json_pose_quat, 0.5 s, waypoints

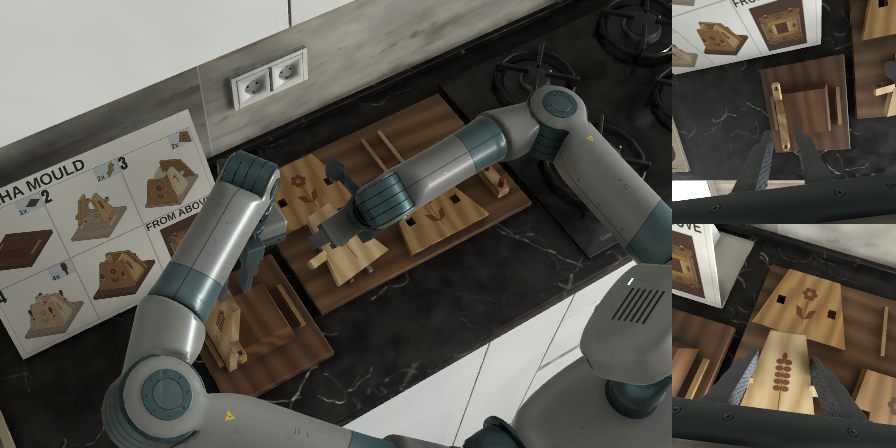R 617 115 71, 47 8 -88, 16 -99 0, 76. L 542 345 181, 0 19 -98, -1 -98 -19, 33. Base. Camera -123 567 1430, 46 -29 -84, -51 -86 1
{"right": {"position": [0.617, 0.115, 0.071], "rotation": [0.020, -0.967, -0.077, -0.243], "gripper": 0.076}, "left": {"position": [0.542, 0.345, 0.181], "rotation": [0.097, -0.995, 0.006, 0.001], "gripper": 0.033}, "base": [0.000, 0.000, 0.000]}

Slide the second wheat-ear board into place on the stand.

{"right": {"position": [0.627, 0.133, 0.113], "rotation": [0.117, -0.868, -0.237, -0.421], "gripper": 0.066}, "left": {"position": [0.511, 0.328, 0.246], "rotation": [-0.067, -0.996, 0.061, 0.021], "gripper": 0.036}}
